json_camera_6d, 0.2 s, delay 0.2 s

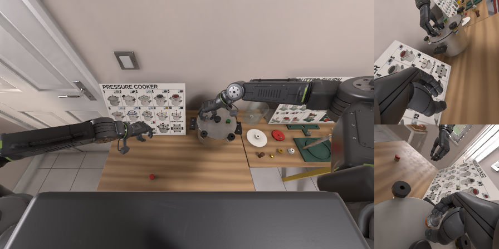R 99 -34 626, 2 53 85, -99 -9 8, 29, tips 13 18 104, 20 61 105, 6 60 105, -9 35 50, -18 34 46. L -187 61 578, 1 53 85, -71 60 -37, 16, tips 13 -25 105, 20 -54 106, 6 -54 106, -8 -33 56, -18 -33 50. Base. Head 0 58. Camera 677, 0 -53 -85
{"right": {"position": [0.099, -0.034, 0.626], "rotation": [-0.117, 0.841, -0.527, -0.993, -0.086, 0.083], "gripper": 0.029, "thumb": [0.013, 0.018, 0.104], "index": [0.020, 0.061, 0.105], "middle": [0.006, 0.060, 0.105], "ring": [-0.009, 0.035, 0.050], "little": [-0.018, 0.034, 0.046]}, "left": {"position": [-0.187, 0.061, 0.578], "rotation": [0.708, 0.597, -0.377, -0.706, 0.603, -0.371], "gripper": 0.016, "thumb": [0.013, -0.025, 0.105], "index": [0.020, -0.054, 0.106], "middle": [0.006, -0.054, 0.106], "ring": [-0.008, -0.033, 0.056], "little": [-0.018, -0.033, 0.050]}, "base": [0.000, 0.000, 0.000], "head": [-0.001, 1.012]}

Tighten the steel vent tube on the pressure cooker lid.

{"right": {"position": [0.097, -0.034, 0.625], "rotation": [0.727, 0.578, -0.370, -0.686, 0.615, -0.388], "gripper": 0.022, "thumb": [0.013, 0.021, 0.104], "index": [0.019, 0.058, 0.105], "middle": [0.006, 0.057, 0.105], "ring": [-0.009, 0.034, 0.055], "little": [-0.018, 0.033, 0.050]}, "left": {"position": [-0.187, 0.061, 0.579], "rotation": [0.708, 0.597, -0.377, -0.706, 0.604, -0.371], "gripper": 0.016, "thumb": [0.013, -0.025, 0.105], "index": [0.020, -0.054, 0.106], "middle": [0.006, -0.055, 0.105], "ring": [-0.008, -0.033, 0.056], "little": [-0.018, -0.033, 0.050]}, "base": [0.000, 0.000, 0.000], "head": [-0.001, 1.012]}
